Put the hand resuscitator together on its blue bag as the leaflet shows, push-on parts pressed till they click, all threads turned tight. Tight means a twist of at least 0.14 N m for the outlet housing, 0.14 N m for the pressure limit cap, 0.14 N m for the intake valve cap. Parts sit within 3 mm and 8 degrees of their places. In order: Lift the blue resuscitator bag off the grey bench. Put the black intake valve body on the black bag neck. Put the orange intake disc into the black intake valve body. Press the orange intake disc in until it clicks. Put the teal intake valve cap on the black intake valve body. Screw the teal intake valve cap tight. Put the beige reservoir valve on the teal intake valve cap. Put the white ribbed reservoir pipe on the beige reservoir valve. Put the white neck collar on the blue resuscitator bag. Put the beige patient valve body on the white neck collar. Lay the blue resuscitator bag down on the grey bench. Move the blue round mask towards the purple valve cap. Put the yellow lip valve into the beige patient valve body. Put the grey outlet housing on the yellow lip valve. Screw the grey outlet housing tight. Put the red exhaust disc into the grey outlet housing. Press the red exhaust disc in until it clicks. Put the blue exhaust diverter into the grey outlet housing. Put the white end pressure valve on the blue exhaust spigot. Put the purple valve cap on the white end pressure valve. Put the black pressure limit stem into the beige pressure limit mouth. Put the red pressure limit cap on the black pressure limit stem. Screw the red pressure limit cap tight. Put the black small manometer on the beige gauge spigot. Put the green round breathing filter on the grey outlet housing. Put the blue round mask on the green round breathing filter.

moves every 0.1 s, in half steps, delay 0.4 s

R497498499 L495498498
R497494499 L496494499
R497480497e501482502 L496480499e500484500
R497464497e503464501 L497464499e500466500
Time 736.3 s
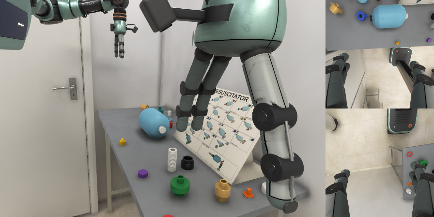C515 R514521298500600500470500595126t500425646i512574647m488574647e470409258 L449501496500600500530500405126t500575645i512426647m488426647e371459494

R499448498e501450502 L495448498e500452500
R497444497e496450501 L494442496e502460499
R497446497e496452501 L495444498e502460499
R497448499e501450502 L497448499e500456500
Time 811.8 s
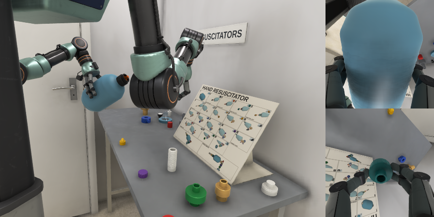C515 R512537463480587544424458549041t500472645i512530646m488529646e495519369 L433544476551582475535507594117t500567646i512433647m488433647e367519423

R453428546543430489500t500522493i500482495 L528502520
R454434537545432488500t500521493m500483495 L528500518
R457450522542430492500i500483495 L528498518499500498500
R461470503538430493500 L527498516499502498500
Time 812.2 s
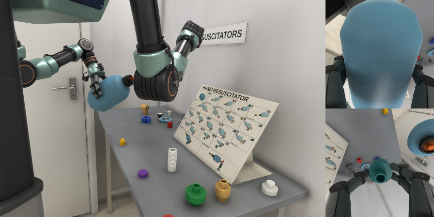C515 R502524475460578549410458494041t500471645i512529646m488529646e496517381 L438545481551582476534506594117t500567646i512433647m488433647e374519426

R466484487535428496500 L531498515500502500500
R473494478534430501500 L531496515500502500500
R481496477530442502500 L525496510500502500500
R489496481522460503500 L517496507
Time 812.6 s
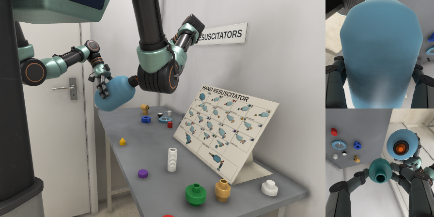C515 R492512482441566546424473441041t500471645i512529646m488529646e497513391 L444546485552582475534507594117t500567646i512433647m488433647e380518429

R492496488511480502500
hold
hold
R499496496500500500500
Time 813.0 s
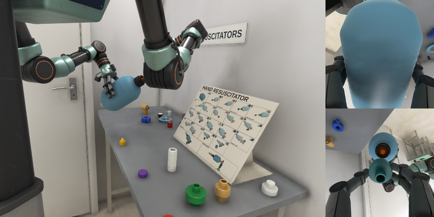C515 R487511478424558530457490410041t500471645i512529646m488529646e500511395 L450546488551582474536507593117t500567646i512433647m488433647e387517433

hold
R499498498
R499502498
R499514496 L499496498
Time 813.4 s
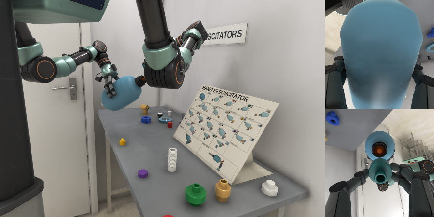C515 R486511477422556527462493408041t500471645i512529646m488529646e501511395 L450546488551582474536507593117t500567646i512433647m488433647e388516433

R501530496 L499496498
R500544494500498500500
R498548494
R496536495
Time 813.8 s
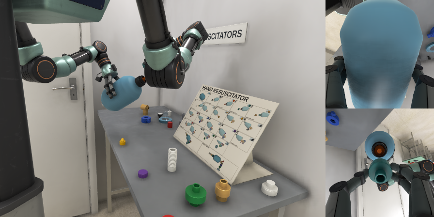C515 R486511477422556527463493408041t500471645i512529646m488529646e501511395 L450546489551582474536507593117t500567646i512433647m488433647e388516433

R495522498500500500500
hold
hold
hold
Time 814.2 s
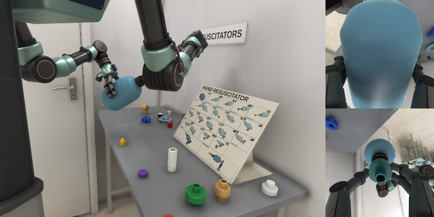C515 R486520477421556526464492407041t500471645i512529646m488529646e500512393 L451546489551582474536507593117t500567646i512433647m488433647e388516433

hold
R497498497
R495500498499502498500
R491502499
R491502499
R491502499
